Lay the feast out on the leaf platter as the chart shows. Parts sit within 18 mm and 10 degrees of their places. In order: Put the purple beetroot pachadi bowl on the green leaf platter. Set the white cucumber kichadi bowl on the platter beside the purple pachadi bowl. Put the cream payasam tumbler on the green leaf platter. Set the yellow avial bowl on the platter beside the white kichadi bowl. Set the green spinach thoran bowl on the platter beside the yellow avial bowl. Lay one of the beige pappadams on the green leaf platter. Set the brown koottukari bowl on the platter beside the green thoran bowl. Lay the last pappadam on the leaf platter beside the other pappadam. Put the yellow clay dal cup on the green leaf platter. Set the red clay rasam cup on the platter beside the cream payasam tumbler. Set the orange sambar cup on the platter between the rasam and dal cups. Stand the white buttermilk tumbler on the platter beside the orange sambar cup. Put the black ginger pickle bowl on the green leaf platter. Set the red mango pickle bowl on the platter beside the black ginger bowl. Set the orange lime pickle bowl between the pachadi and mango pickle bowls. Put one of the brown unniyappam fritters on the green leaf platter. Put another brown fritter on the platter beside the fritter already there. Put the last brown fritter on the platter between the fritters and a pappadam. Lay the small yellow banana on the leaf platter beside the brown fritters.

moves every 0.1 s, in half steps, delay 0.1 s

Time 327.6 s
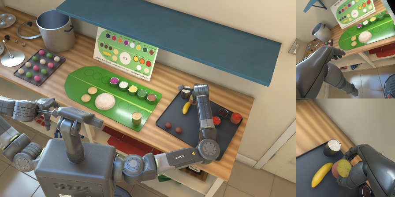C553 R573800477501600501524499597049t515514624i524578625m506578625r490543556l478542551e568764376 L400746408500600500488500401096t515512623i521394624m504394625r487393622l472396602e323716407

R378496504500494500500
R379498503500494500500e492496527
R381496502499494503500
R379496503499494503500
R379496503500494500500
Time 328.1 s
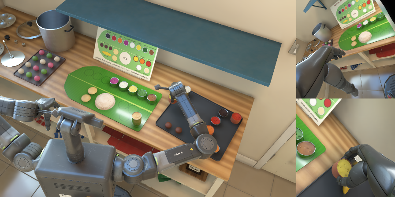C553 R539799479500600501519499598049t515514624i524578625m506578625r490543556l478542551e566763383 L400746408500600500488500401096t515512623i521394624m504394625r487393622l472396602e323716407

R378498502500492500500
R381496502500492500500e469496560
R379496503500494500500e461494566
R381496502500494500500e454494570
R379502503500494500500e449498570
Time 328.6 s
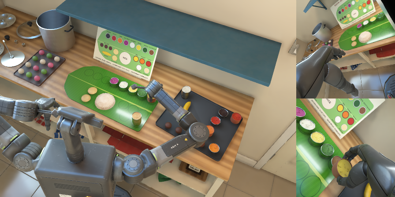C553 R509799480500600501513499599049t515514624i524578625m506578625r490543556l478542551e559763398 L400745408500600500488500401096t515512623i521394624m504394625r487393622l472396602e323715407

R381512502500494500500t500515498e446502568
R384522503500494500500e440508566
R396536501500494500500e441516559
R412542502
R438544499501496502500
